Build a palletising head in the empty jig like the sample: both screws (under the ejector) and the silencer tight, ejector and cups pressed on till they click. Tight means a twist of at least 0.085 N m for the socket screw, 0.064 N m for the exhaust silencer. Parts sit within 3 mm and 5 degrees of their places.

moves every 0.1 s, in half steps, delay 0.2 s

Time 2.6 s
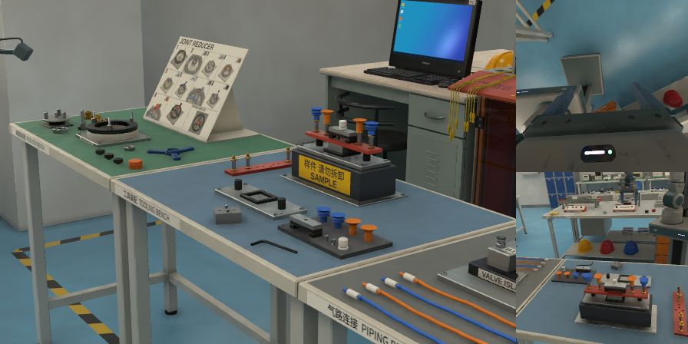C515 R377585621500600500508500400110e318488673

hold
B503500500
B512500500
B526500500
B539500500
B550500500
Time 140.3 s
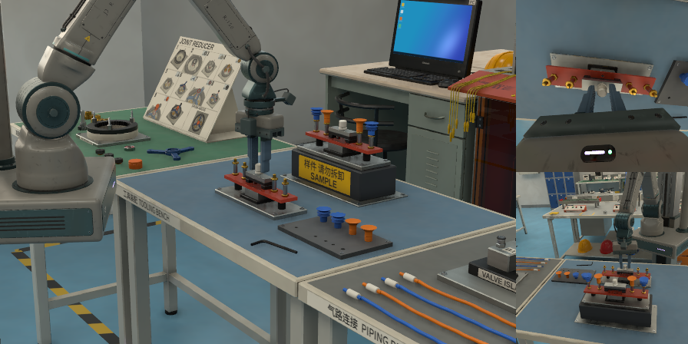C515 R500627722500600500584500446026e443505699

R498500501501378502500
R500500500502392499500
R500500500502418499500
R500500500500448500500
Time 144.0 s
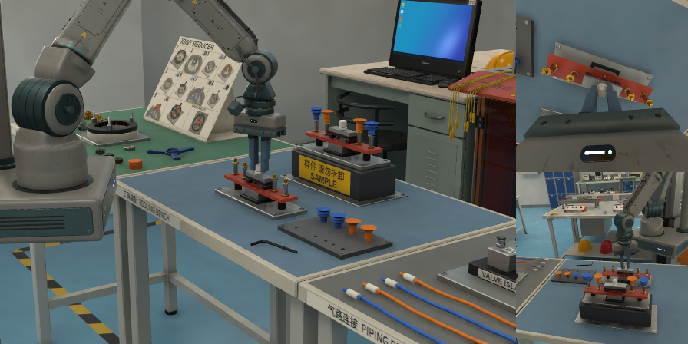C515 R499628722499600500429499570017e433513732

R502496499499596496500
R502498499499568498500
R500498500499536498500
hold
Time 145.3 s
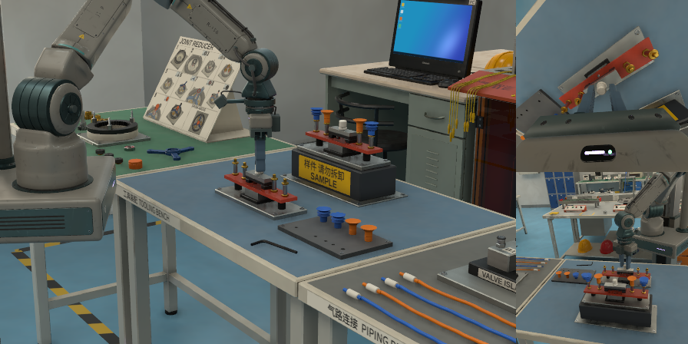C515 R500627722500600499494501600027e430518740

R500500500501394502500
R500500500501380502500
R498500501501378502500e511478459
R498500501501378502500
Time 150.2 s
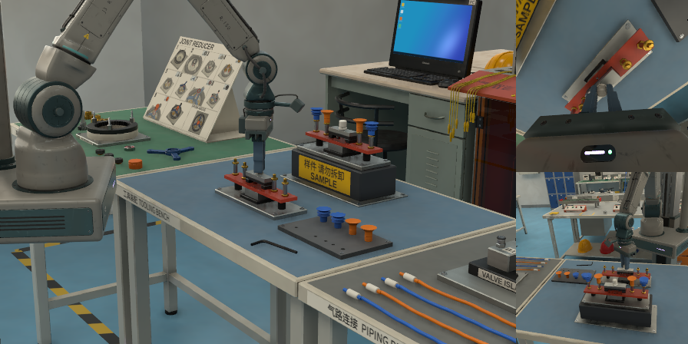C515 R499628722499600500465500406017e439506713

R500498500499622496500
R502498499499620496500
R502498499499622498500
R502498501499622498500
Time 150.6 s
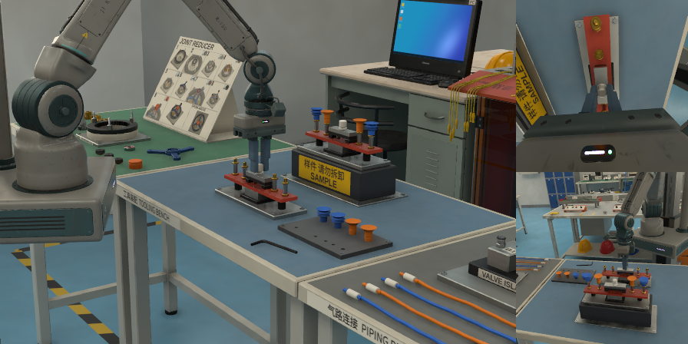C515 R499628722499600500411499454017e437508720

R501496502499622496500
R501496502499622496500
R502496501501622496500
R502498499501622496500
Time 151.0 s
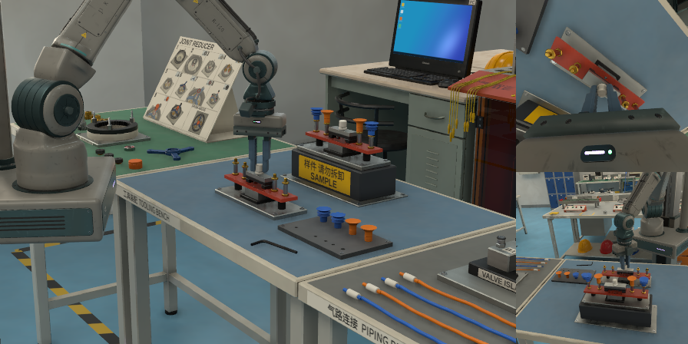C515 R499628722499600499411500545017e433513730

R502498499501618496500
R500496500499596498500e486526542
R501496502499568498500
R501498502499536498500
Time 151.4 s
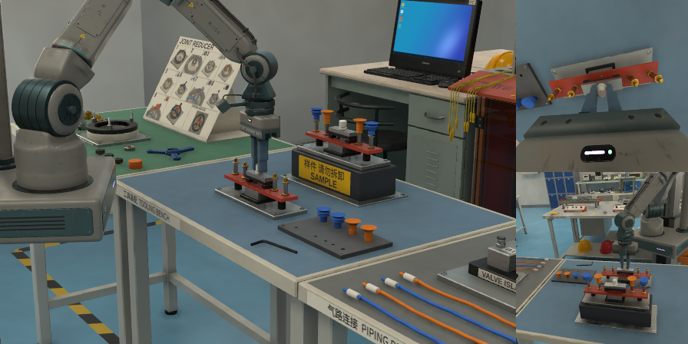C515 R499628723500600500472500596017e431517739

R500498500
R502498499502502499500
R502496499
hold
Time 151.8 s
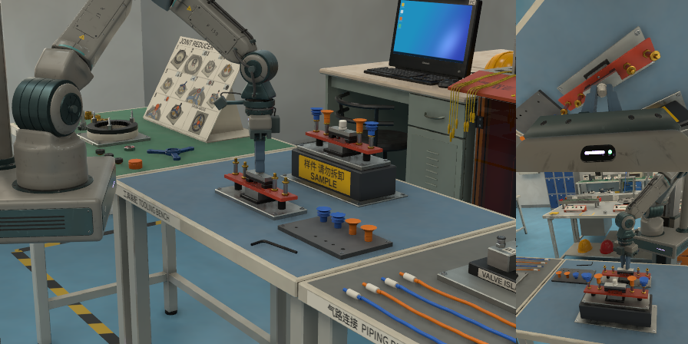C515 R499628723500600499494501600017e430519741

R500496500499500498510
R500496500499500498509
hold
hold
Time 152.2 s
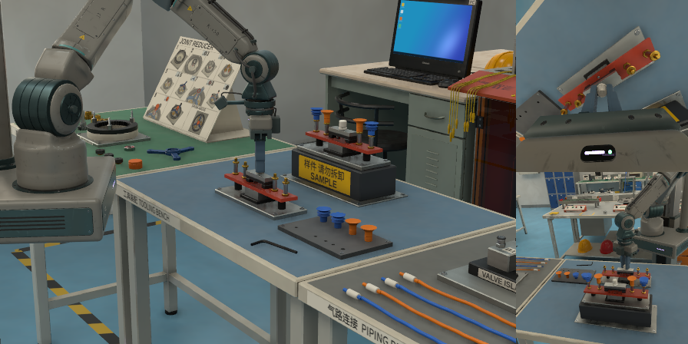C515 R500628723500600499495501600027e430519741

R499502498501472502500
R499502498501426502500
R499500498501388502500
R499500498501374502500
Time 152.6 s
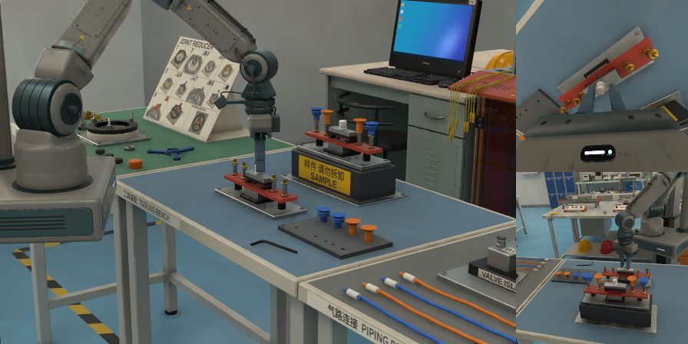C515 R500628723500600499483501598026e431517739

R498500501501372502500
R500500500501372502500
R500500500501372502500
R499500498501372502500
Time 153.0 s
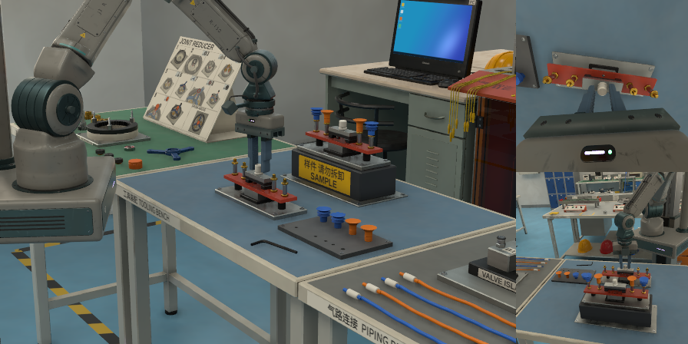C515 R500628723500600500414500551026e434511729

R500500500501370502500
R499500498501370502500e512486463
R500500500501372502500
R498500501501372502500
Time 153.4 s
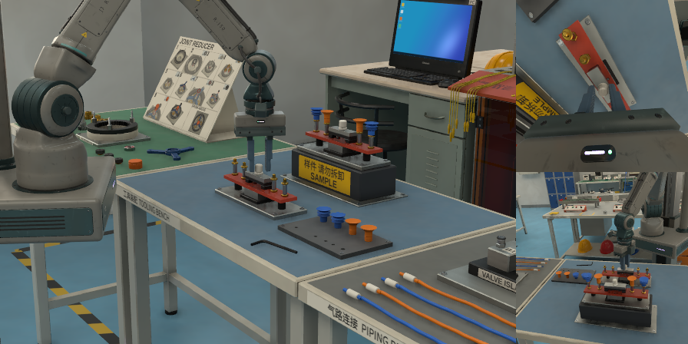C515 R500628722500600500406500465026e437508720

R500500500501372502500
R499500498501372502500
R500500500501372502500
R500500500501372502500
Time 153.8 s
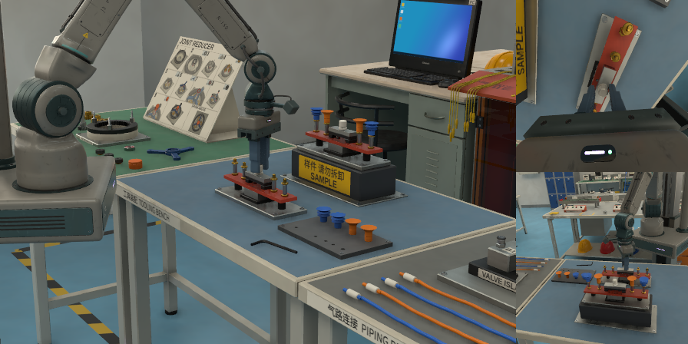C515 R500627722500600500467500405026e439506712

R498500499501372502500
R498500499501372502500
R500500500501386502500
R500500500500412500500
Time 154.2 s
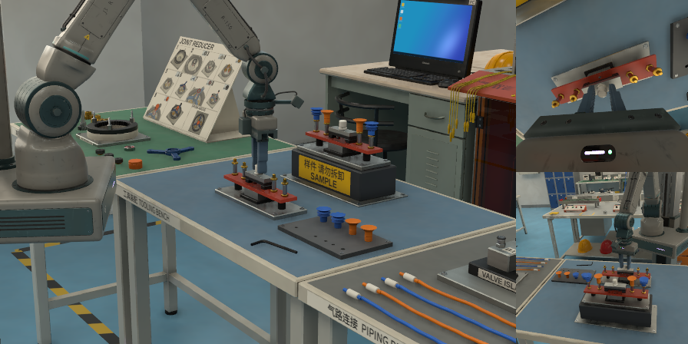C515 R499627722500600499552500415026e442505704

R500500500500446500500
R498500501500474500500
hold
hold
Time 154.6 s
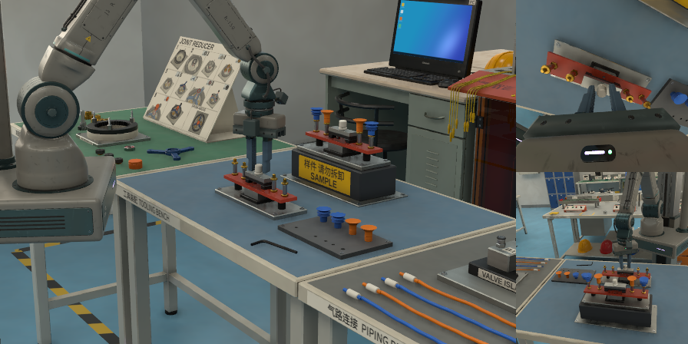C515 R500627722500600499589500454026e443505700

hold
R499500498500502500486
hold
hold
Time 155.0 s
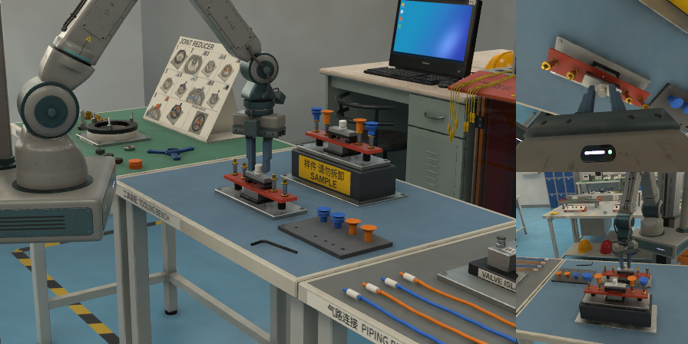C515 R499627722500600499590500456025e443505700

hold
R500500500500508500494
R500500500500546500500
R500500500500588500500
R500500500499614498500e486502538
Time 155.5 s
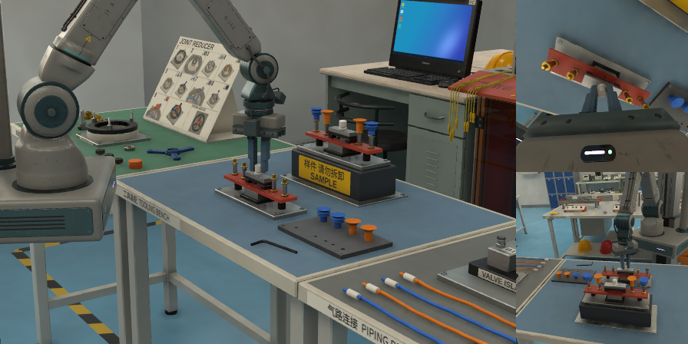C515 R499627722500600499587500451017e443505701

R500500500499618498500
R500498500499618498500
R500498500499620498500
R500498500499620498500
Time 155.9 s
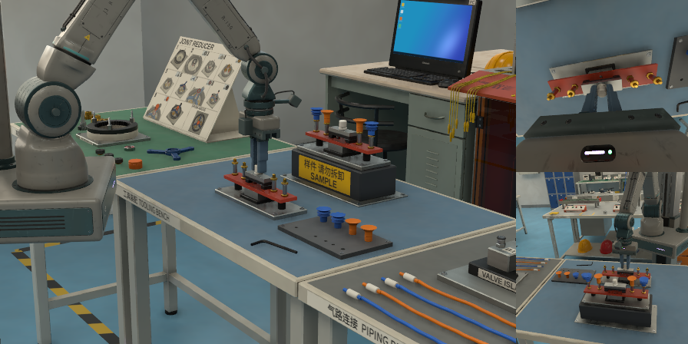C515 R499628722499600500530500404017e441506708

R500498500499620498500
R501498502499618498500
R502498501497618497500
R501498502497618497500
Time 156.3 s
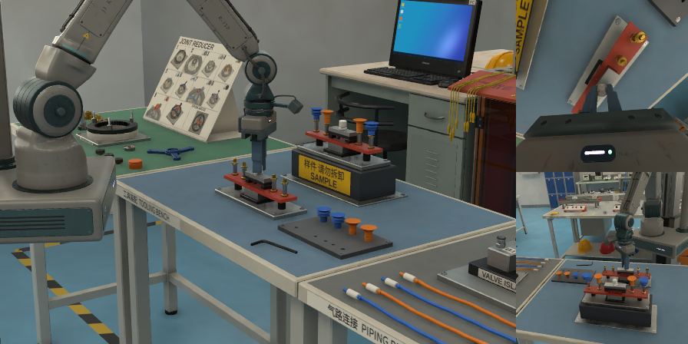C515 R499628722499600500450500414017e438507715

R501498502499620498500e483514547
R501498502501620498500
R501498502499618498500
R501498502499606496500
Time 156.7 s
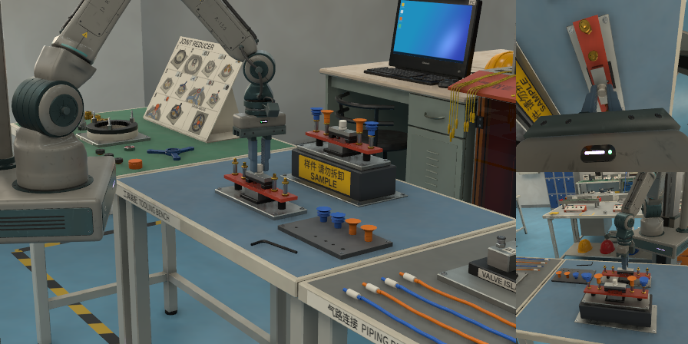C515 R499628722499600500402499478017e436510724

R501496502499590496500
R502496501501574498500
R502498501501560498500
R502498499499550498500
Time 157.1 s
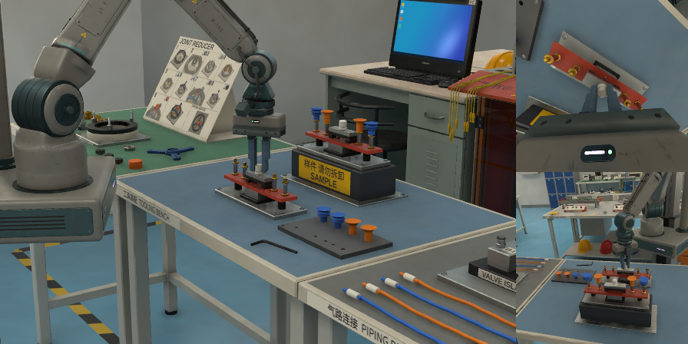C515 R499628722499600499408500539017e434512729

R500498500499538498500
R500498500500524500500
hold
hold
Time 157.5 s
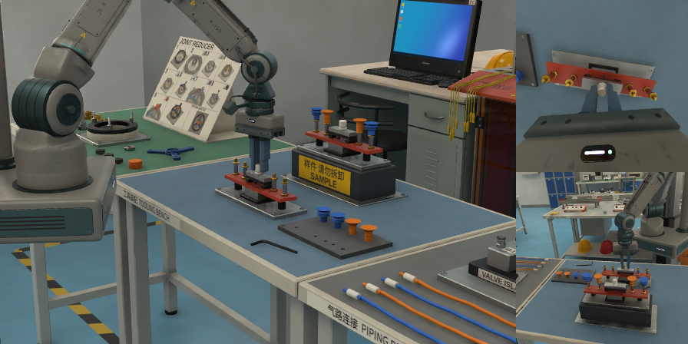C515 R499628723500600500429500571017e432514733

hold
R499498498499500498515
hold
hold
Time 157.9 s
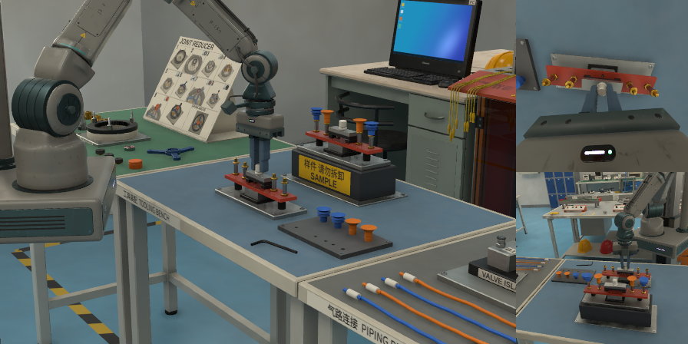C515 R500628723500600500431500572025e432514733

R500500500
R500490500
R500474500
R512464486501486502516
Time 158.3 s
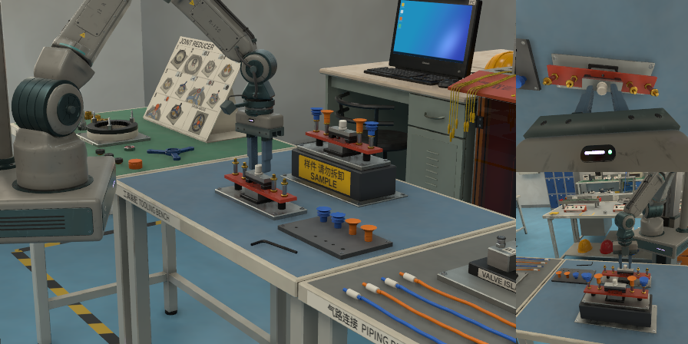C515 R499627723500600499431501572032e432513733

R535464458501464502500
R561476427501436502500
R577490410501412502500
R583506403501398502500
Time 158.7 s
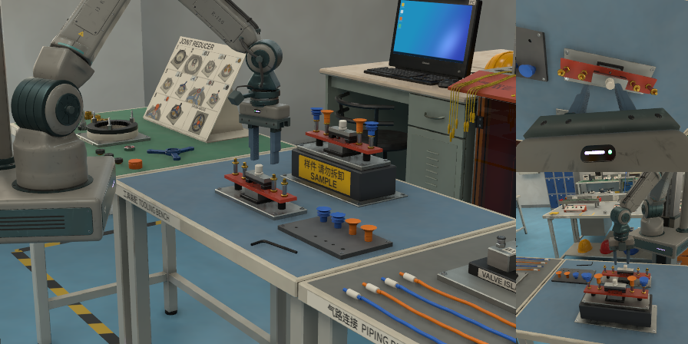C515 R506620715500600500416500555048e435511726

R583514403501392502500
R582520404501392502500e581532429
R580526405502392501500e577538429
R569534418502412499500e568540435
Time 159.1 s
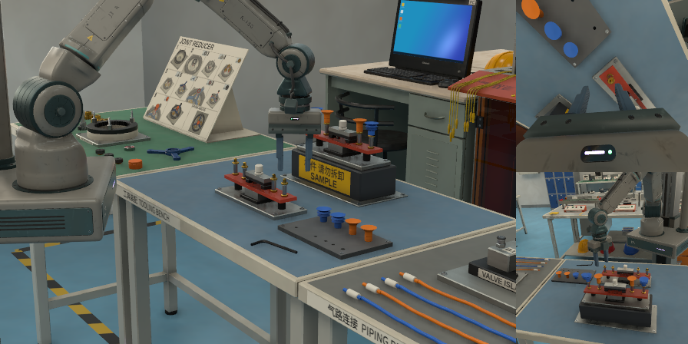C515 R522622696499600500401499486048e452515712

R552540436500444500500
R531540463500474500500
R512538486500490500500
R503526497
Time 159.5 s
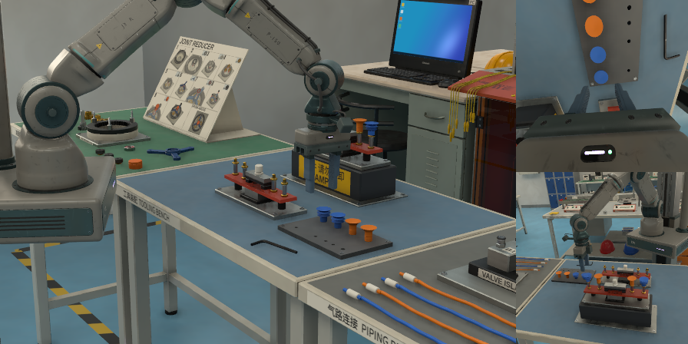C515 R534630683499600500417499445048e463523702

R498512501
hold
hold
hold
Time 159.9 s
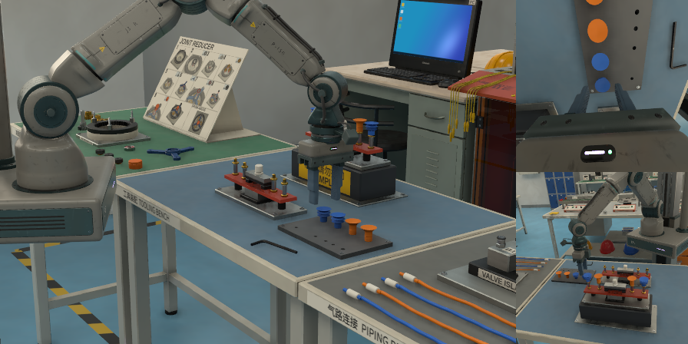C515 R534633682499600500417499444048e465525701

R500500500
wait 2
R500510500
R498522499499502498500
R498534499
R499536498
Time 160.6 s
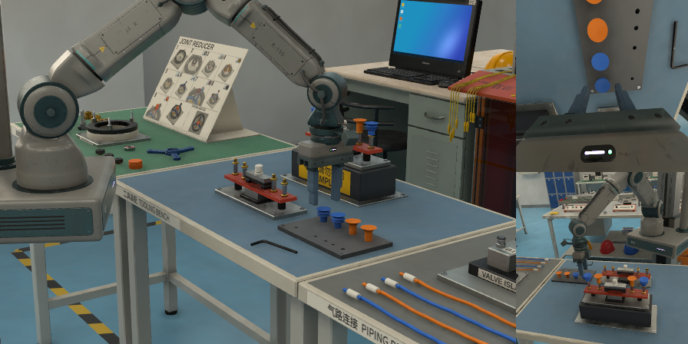C515 R534635682499600500417500444048e465526702

R502532499
R502522499
hold
R500502500499500498460
